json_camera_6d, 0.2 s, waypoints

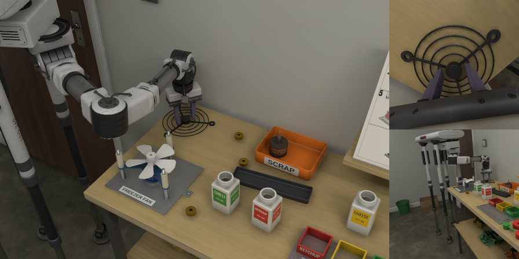R -32 -42 1574, 4 77 64, -95 24 -22, 44. Base. Camera 998, -5 -76 -64
{"arm": {"position": [-0.032, -0.042, 1.574], "rotation": [0.319, 0.599, -0.735, -0.947, 0.236, -0.219], "gripper": 0.044}, "base": [0.000, 0.000, 0.000]}

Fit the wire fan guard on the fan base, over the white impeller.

{"arm": {"position": [-0.032, -0.040, 1.575], "rotation": [0.319, 0.598, -0.735, -0.947, 0.237, -0.218], "gripper": 0.044}, "base": [0.000, 0.000, 0.000]}
